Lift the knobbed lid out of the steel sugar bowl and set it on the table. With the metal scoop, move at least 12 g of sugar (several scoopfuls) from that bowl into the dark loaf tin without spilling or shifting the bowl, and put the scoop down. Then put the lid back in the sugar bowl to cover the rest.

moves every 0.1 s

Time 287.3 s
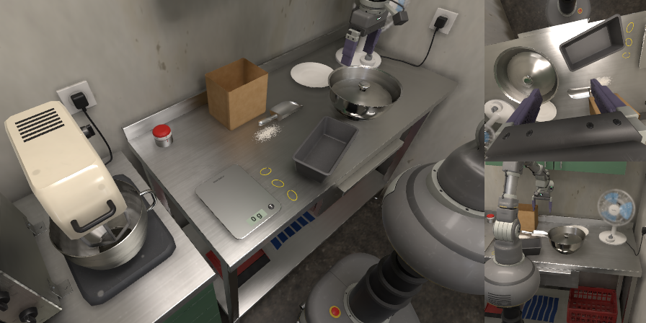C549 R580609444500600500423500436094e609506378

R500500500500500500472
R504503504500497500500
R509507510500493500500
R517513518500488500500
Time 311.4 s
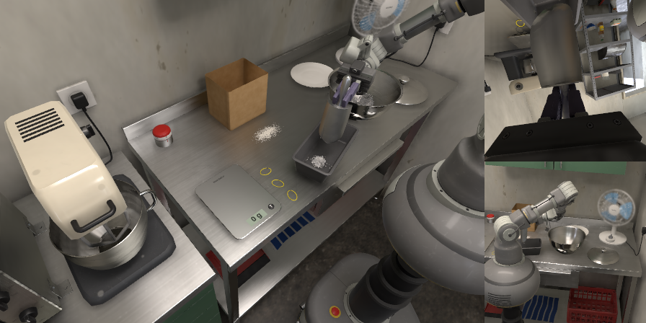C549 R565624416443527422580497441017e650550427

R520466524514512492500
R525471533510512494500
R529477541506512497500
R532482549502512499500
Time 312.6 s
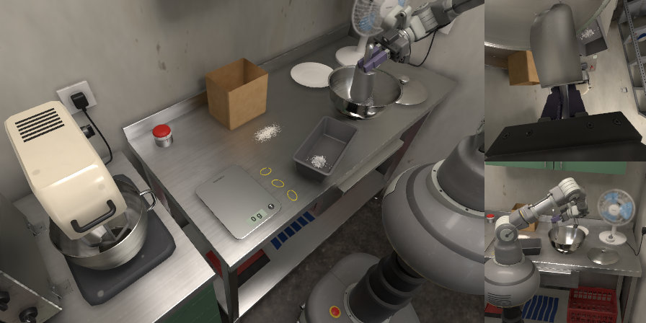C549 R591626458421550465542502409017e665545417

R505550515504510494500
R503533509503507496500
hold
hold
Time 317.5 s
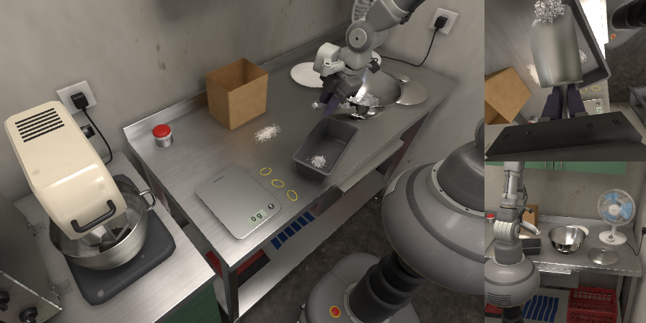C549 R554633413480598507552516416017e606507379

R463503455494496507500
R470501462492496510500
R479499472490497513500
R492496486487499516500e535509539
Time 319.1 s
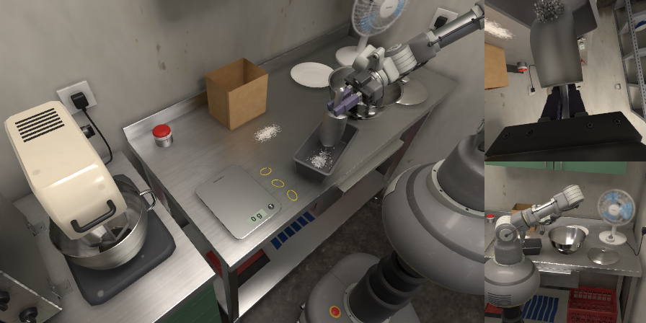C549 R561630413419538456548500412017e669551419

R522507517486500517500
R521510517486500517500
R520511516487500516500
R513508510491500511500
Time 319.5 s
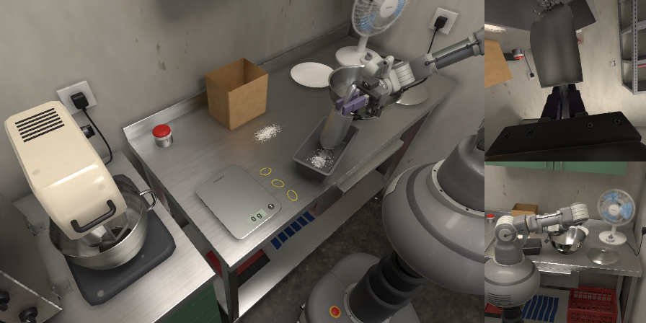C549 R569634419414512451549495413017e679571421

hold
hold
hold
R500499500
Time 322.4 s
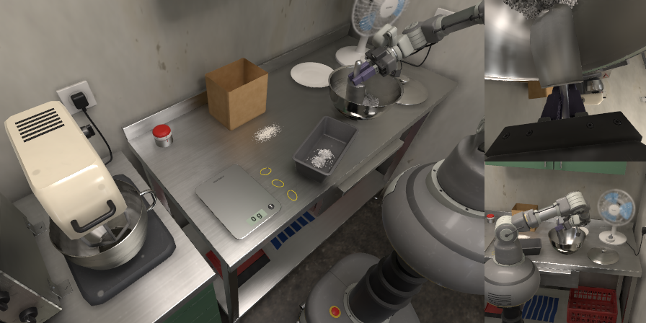C549 R592644468420554474533504406017e671561423

R531507516499501502500
R535500519496500506500
R536498520494500511500
R535498520492500515500
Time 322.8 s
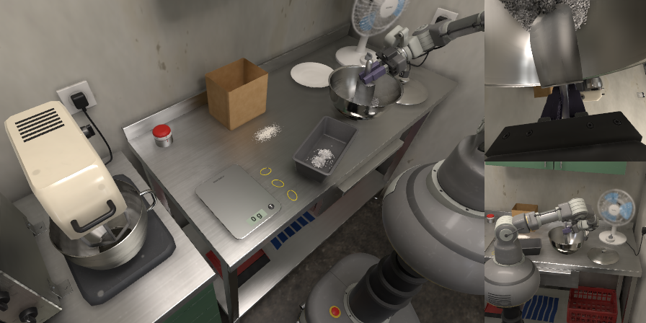C549 R604645474417548473532502405017e674569424

R533498518492500516500
R527499514
R518499509499500501500
R503498502504500491500
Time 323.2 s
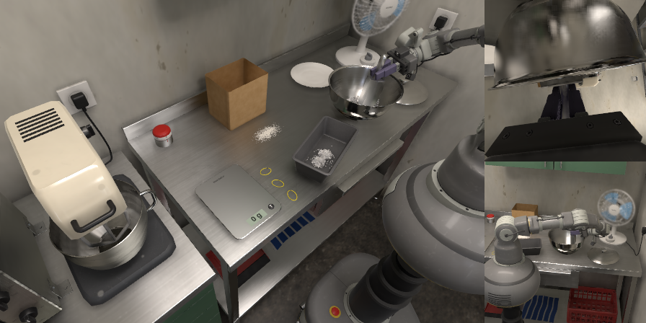C549 R615645480411534470532499405017e676582425

R491498495508500485500
R483499491511500481500
R482501489511500480500
R483502490511500480500
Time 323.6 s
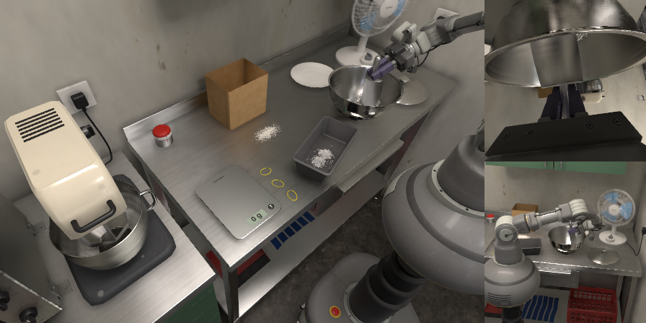C549 R610645478421556475532504405017e674566423

R483504490511500481500
R484505491511500481500
R485506491511500480500
R486508492511500480500
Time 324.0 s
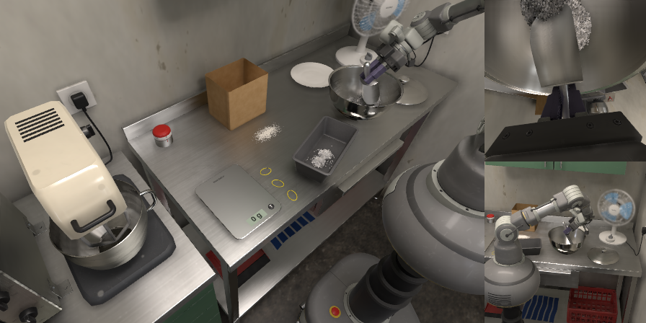C549 R604647474437576485534509406017e666551421

R487509492511500480500
R488510493511500480500
R488508493511500480500
R485500490511499480500
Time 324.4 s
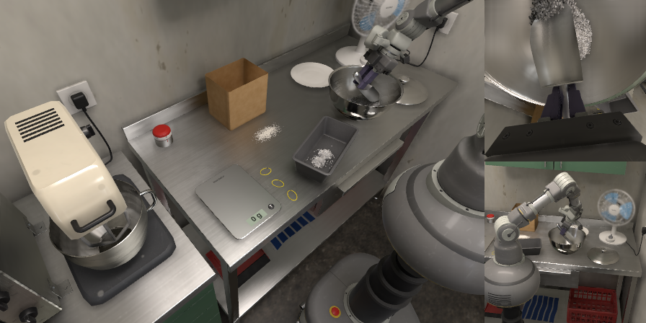C549 R599651472458591497537514408017e651538419

R482491486510499481500
R477481474509496485500
R473476461507492489500
R471473452505490493500
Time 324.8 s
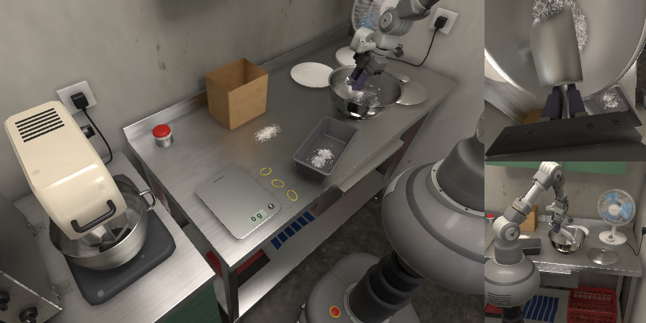C549 R591646463477597508544517412017e632524411

R471473449503489494500
R471474449503489495500
R471475448502489495500
R470478447502488496500
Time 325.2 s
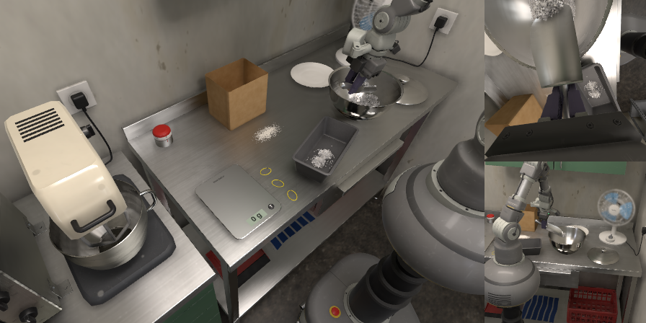C549 R581636444483598510557519420017e623513396

R469483445501488497500
R469490444499488499500
R469496444497488501500
R470501446494488504500
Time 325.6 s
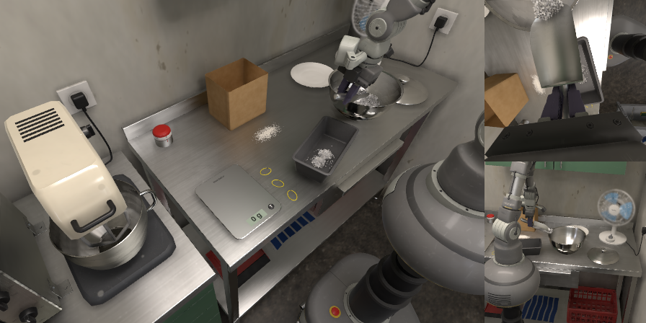C549 R570632424483598508568518429017e617507384

R472504449491488506500
R475504454489489508500
R478503460487490509500
R485500474484492511500
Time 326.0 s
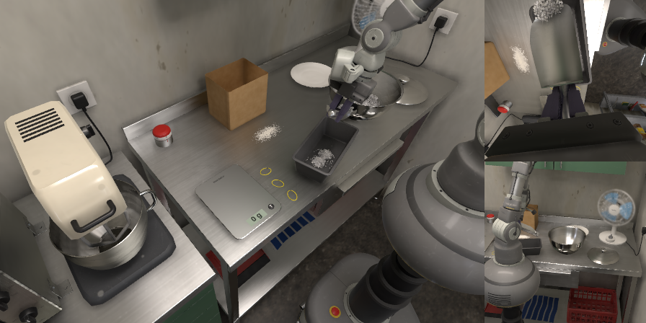C549 R561633406475597494577516438017e619508386

R493497488481495512500e534519539
R500494502480498513500e542524542
R504493509480499513500
R506493513480500513500
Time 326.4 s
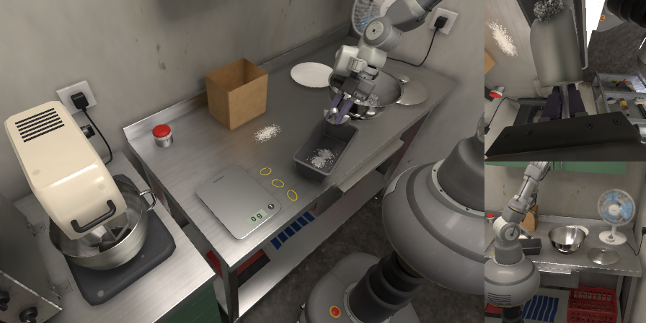C549 R560632404462588471577512438017e632516401

R508493516480500513500
R510494518481500512500
R511495519481500512500
R512496520481500511500
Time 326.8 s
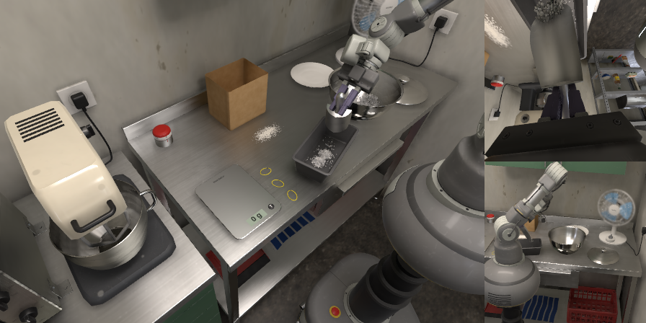C549 R563630411450571450576508435017e647529413

R512498521481500511500
R513499522481500512500
R513501523481500512500
R514503523481500512500
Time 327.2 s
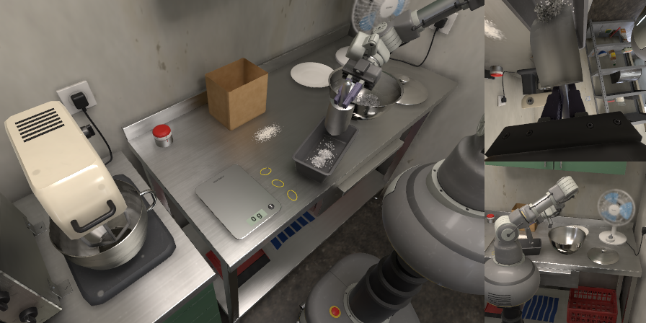C549 R568629419441548435575503434017e657546423

R514505523481500511500
R514507523481500511500
R514508523481500511500
R514510523481500511500
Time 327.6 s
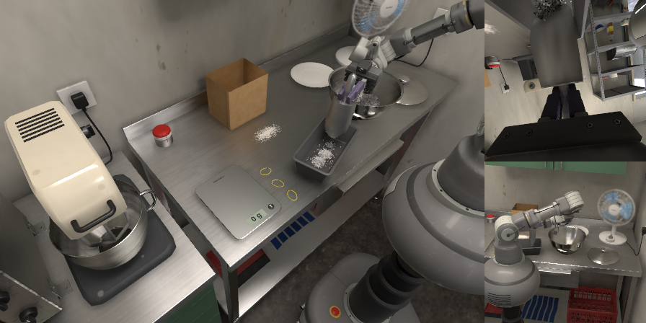C549 R573632428436522426575497434017e661566429

R512511521482500511500
R508509514488500507500
hold
hold
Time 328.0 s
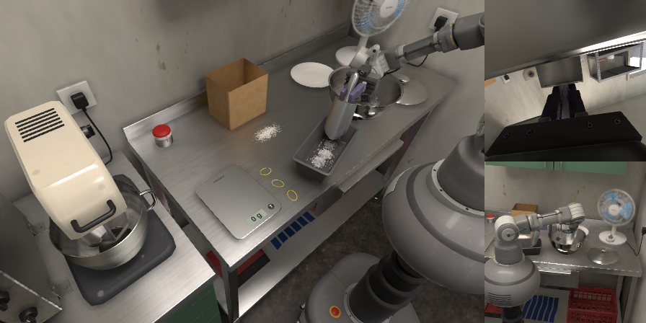C549 R576635434435503424576493435017e662580432

hold
hold
hold
hold
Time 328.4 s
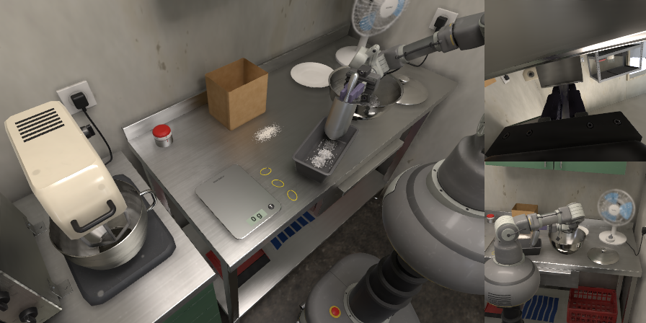C549 R576635434435504424576493435017e662580432

hold
hold
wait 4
R495490493505501496500
R489480488509501491500
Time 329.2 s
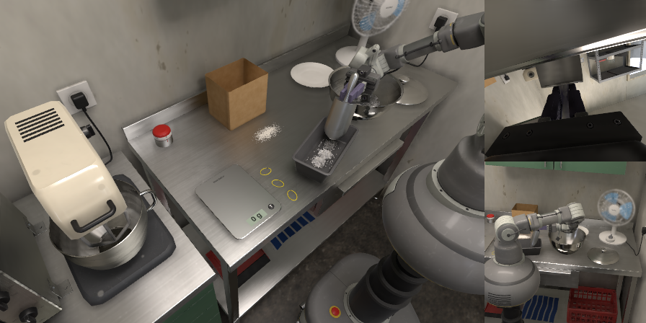C549 R576634433435505424575493435017e662578432

R484472482514501487500
R482472481515501486500
R482475482515502485500
R481477484515502485500
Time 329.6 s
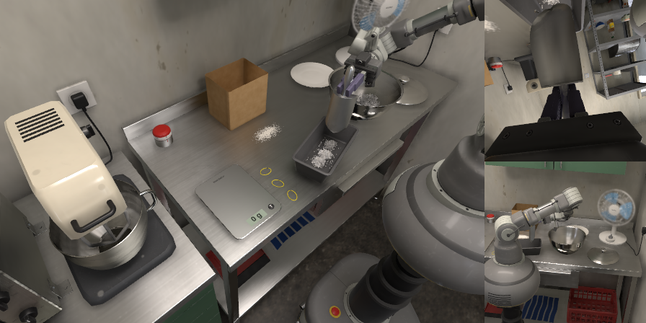C549 R570624427437531429573492432017e659555426

R479482488515502485500
R477487493516501486500
R476494499516501486500
R476499504516502485500
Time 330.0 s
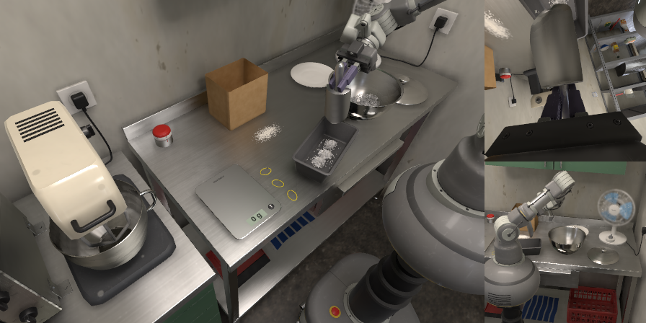C549 R561620423444556439570493429017e649537419

R475503507515502485500
R474506510516502485500
R474508511516502485500
R475510512516502485500
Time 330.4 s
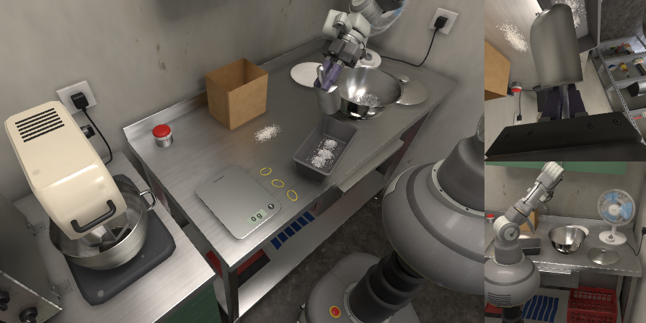C549 R552622426456576453568494427017e634528414

R476511513516502485500
R477513514517502485500
R478515515517501485500
R478516515516501485500
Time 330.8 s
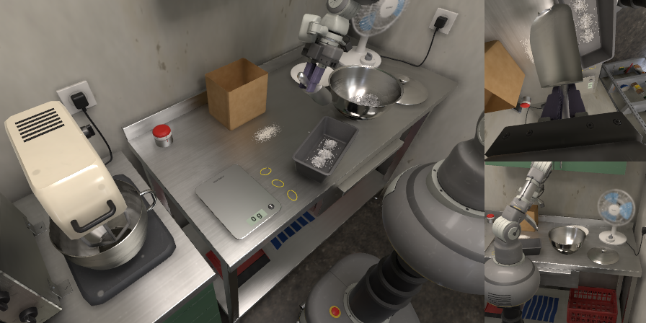C549 R543627431471591471565497424017e617524410

R479517516516502485500
R480518518517502485500
R482520519517502485500
R483521520516501485500
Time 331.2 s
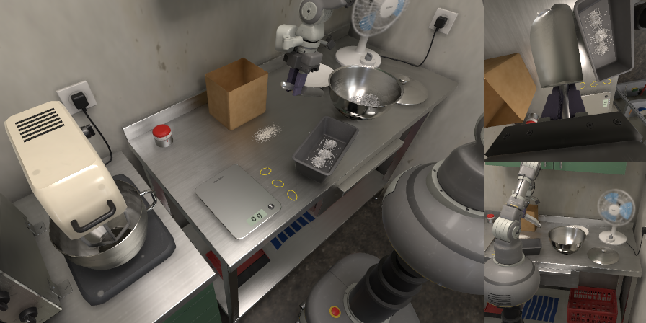C549 R535633438488599491563500423017e600525406

R485521520515501486500
R488519519514501487500
R493513513510501491500
R497507507506501495500
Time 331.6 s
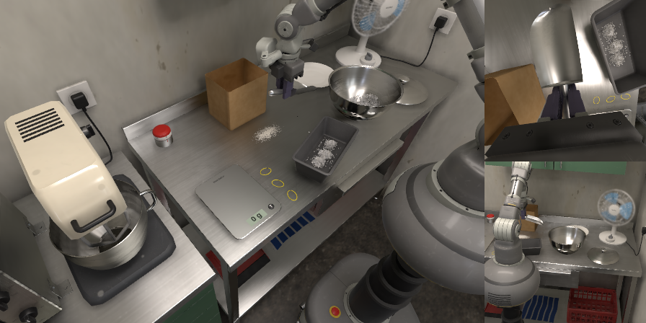C549 R530640444504600508563503422017e585531403

hold
hold
hold
hold
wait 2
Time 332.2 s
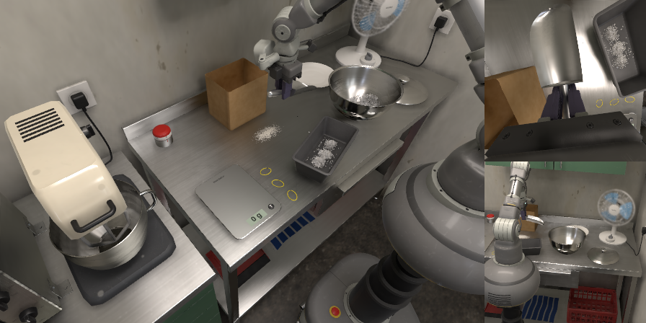C549 R530641445505599510562504422017e583531403

hold
R501500500
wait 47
R497515509503500497500
R494530518505500495500
R491544526507501493500
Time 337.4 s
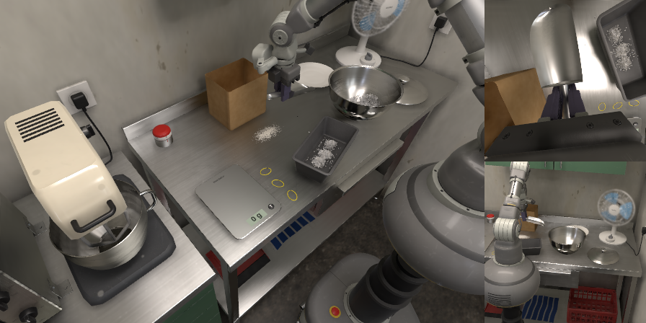C549 R529646448509599512562504422017e580535404

R491547529508501493500
R493549528508500494500
R494550525507500495500
R497548518505500497500
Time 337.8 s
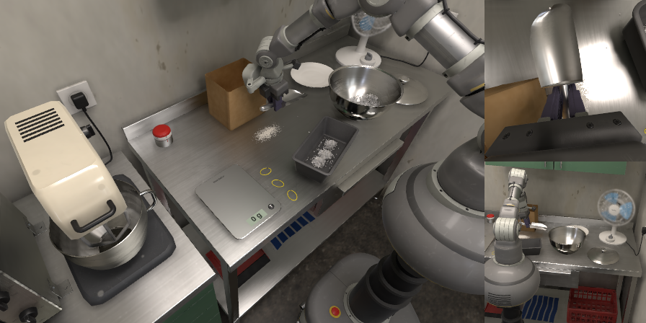C549 R526664458517597520562505422017e569553408

R499544510
R501533504502500500500
R501523502
R501514501
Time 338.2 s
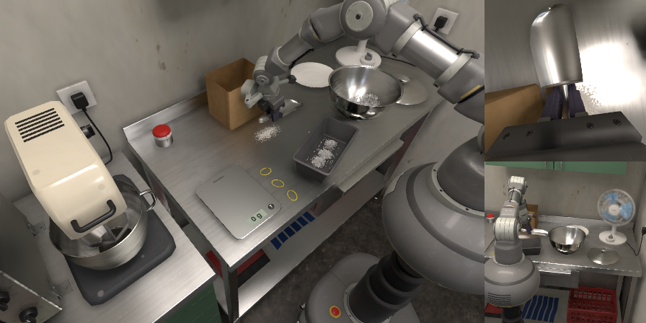C549 R526678460518596523562507422017e565563410

R500508501
R500504500
hold
hold
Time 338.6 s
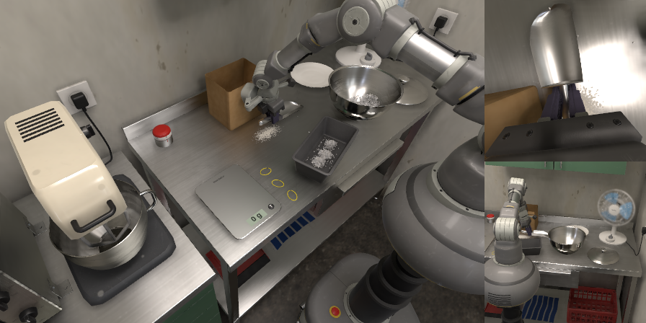C549 R526680461519595523562507422017e564565410

hold
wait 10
R500500500499500500540
hold
hold
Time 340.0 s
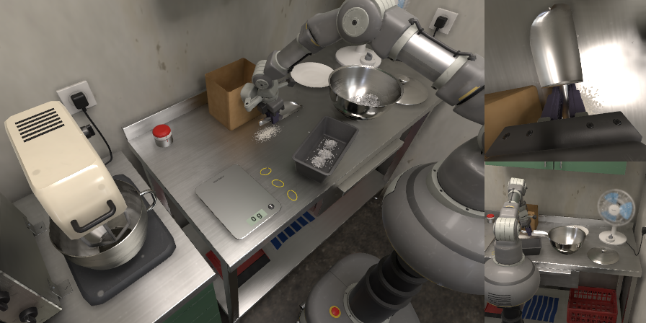C549 R526680461519595523562506422028e564566410

R500500500500500501500
hold
hold
R500496499
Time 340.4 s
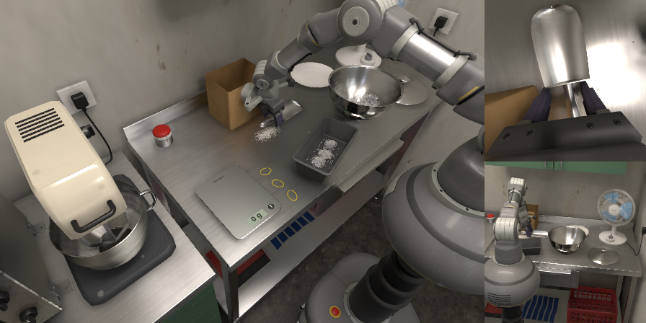C549 R526680461518596523562507422057e564565410

R499486498
R498474496
R497464496
R499455497500501500500
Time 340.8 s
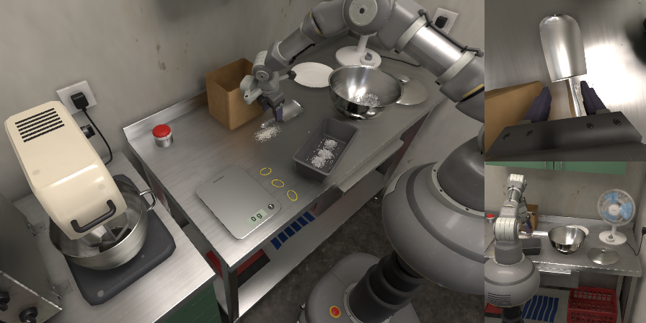C549 R525670459518596523562507422057e565559408

R505447500499502500500
R515443504499503501500
R527447509499505502500
R538457513499507502500
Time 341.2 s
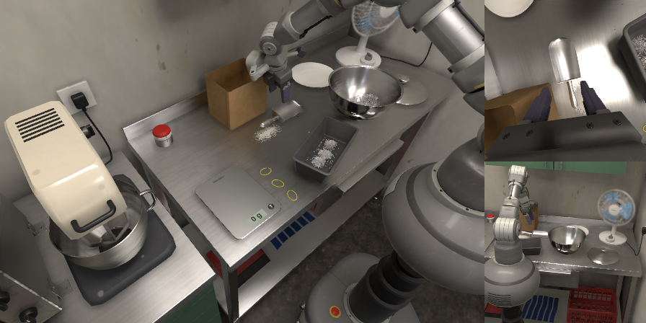C549 R531651461517596522558508419057e573545406

R549472517498508502500
R556485520498509502500
R560494522498509502500
R560498521498510503500
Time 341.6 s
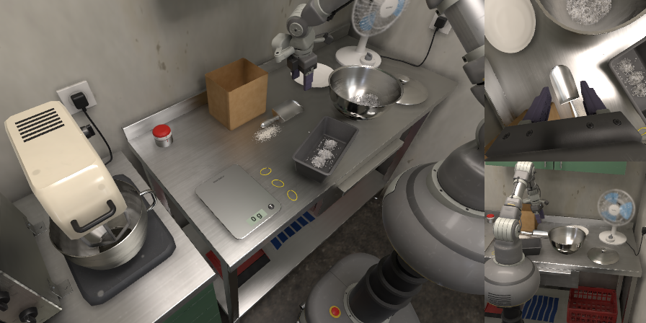C549 R551645469516597518549508413057e585536409

R560500520498510503500
R560500521498510503500
R560500521498509502500
R560500521498509502500
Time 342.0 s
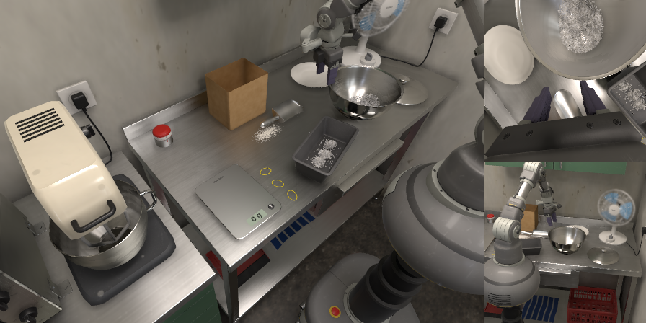C549 R574645477514598513538507408057e598533414

R560500521499509503500
R560500521499509503500
R560500521499509503500
R559500522498509503500
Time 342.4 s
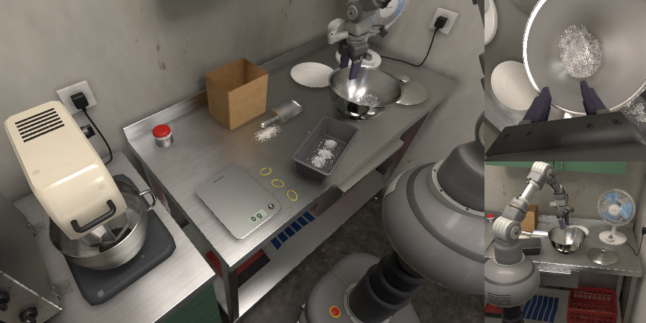C549 R596645485512599510526507404057e611533418

R559499522498509503500
R560500521499509503500
R560500521499510502500
R559500521499510502500
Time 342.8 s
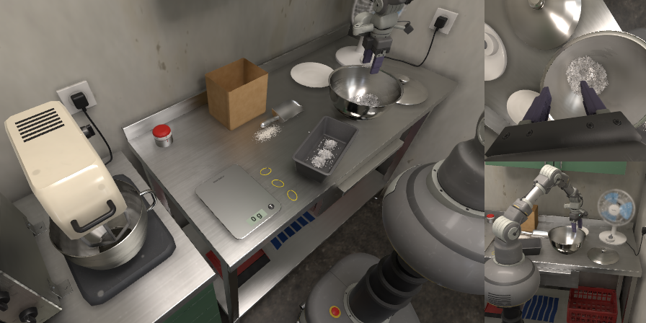C549 R618645494509599507514505401057e624537422

R559500521498509503500
R559499521499509503500
R560500521499509503500
R559500521499509503500
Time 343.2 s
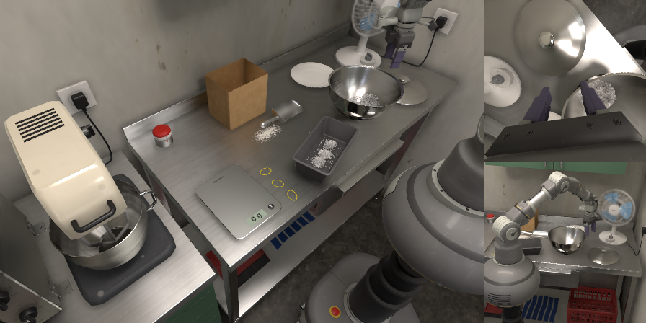C549 R639645502506600503502503400057e636543426

R559501522499510503500
R556504520499511503500
R547509516498512503500
R534511512498511503500
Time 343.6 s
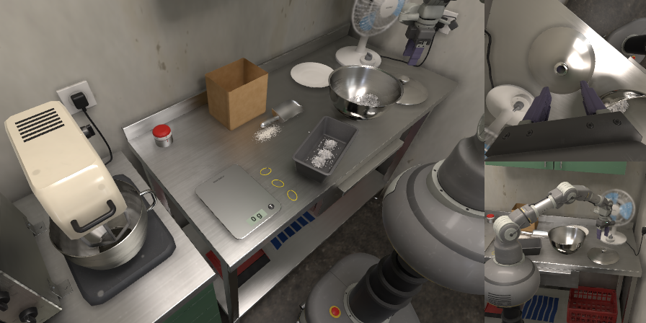C549 R659647509501600500488500401057e647556430

R519508507499508502500
R508504503
hold
hold
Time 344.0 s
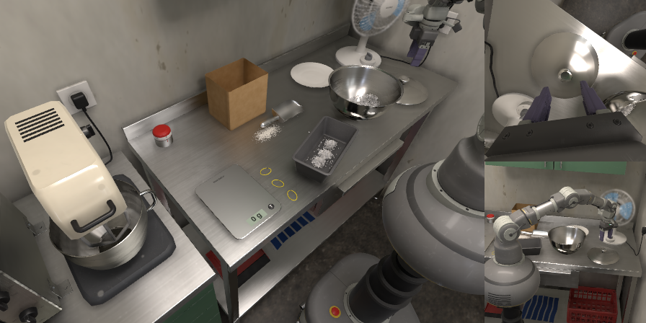C549 R662649511500600500483500402057e650562432

hold
hold
hold
hold
hold
R499499500
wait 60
R500501499500500500507
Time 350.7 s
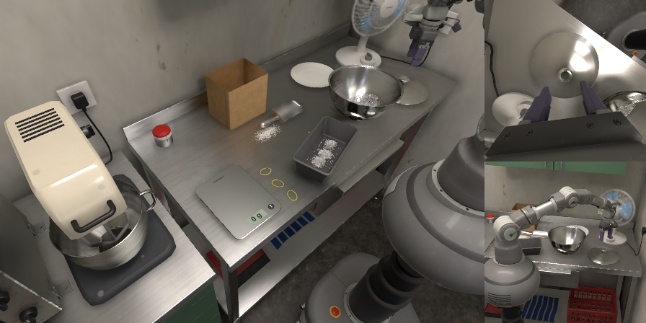C549 R662649511500600500483500402057e649562432

R500510499
R500520499
R500532500
R500537500
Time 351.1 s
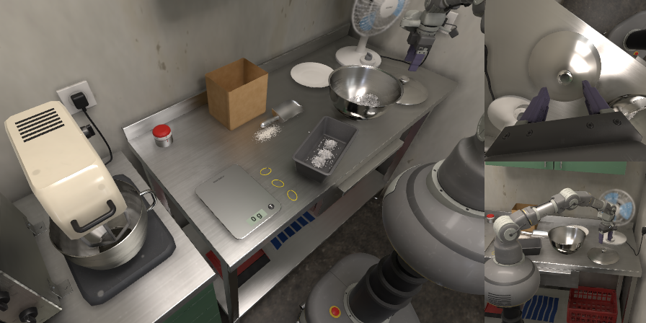C549 R662655511500600500483500402064e650565433

R500539499
R500535500
R500529500
R500522500
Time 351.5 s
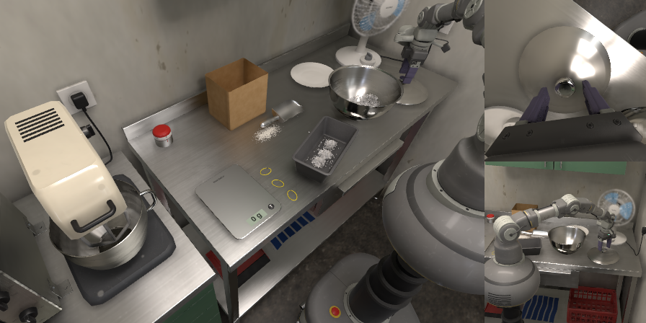C549 R662669511500600499483499402064e650574435

R500514499
R500506500
R500502500
hold
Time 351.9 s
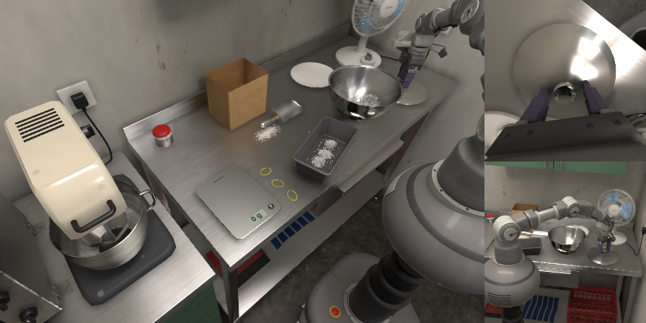C549 R662673511500600500483500402064e650576436

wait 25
R500499500500500500460
R500499500500500500460
R500499500500500500460
R500500499
R500500499500500500460
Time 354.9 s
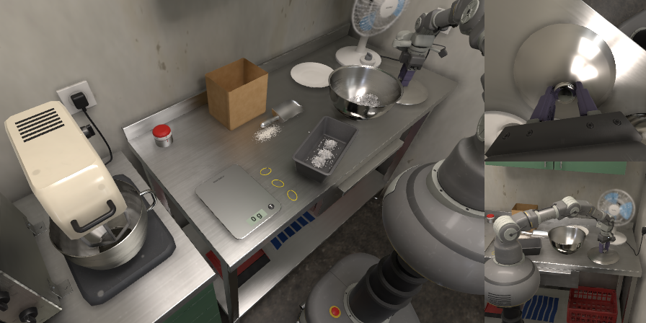C549 R662672511500600500483500402040e650576436

R500500499500500500490
R500500500500500500490
R500492500500500500490
R500481500
R500464500
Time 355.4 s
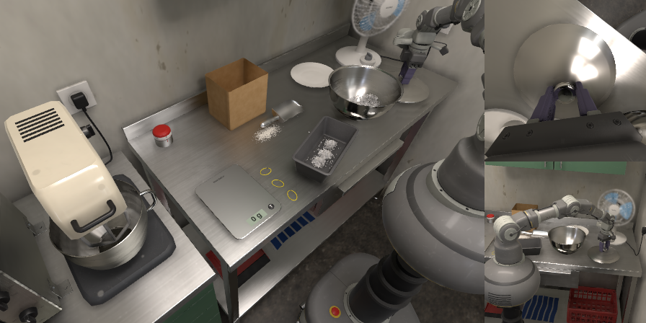C549 R662669511500600500483500402040e650574435

R500450499
R500441499
R500439499
R495441497
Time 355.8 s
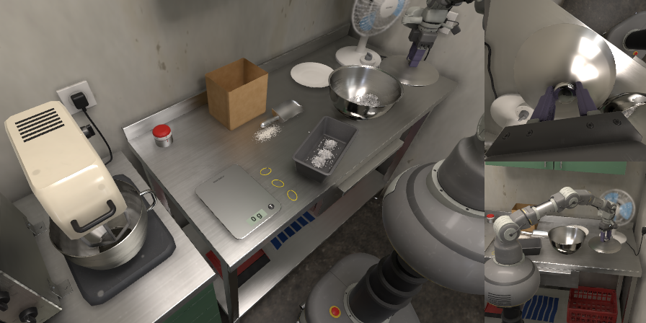C549 R662648510500600500483500402040e650562432

R488445492
R474458483
R459475474
R448490467
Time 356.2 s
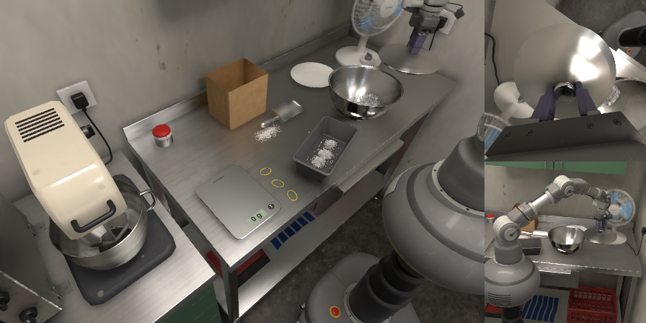C549 R651635504500600500483500402040e646546426

R443497465
R443498464
R443498464
R444498464
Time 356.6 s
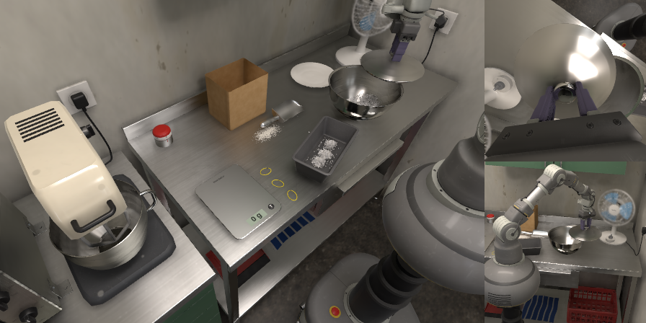C549 R631635490500600500483500402040e636533419

R444499464
R446504466
R449512468
R462527476
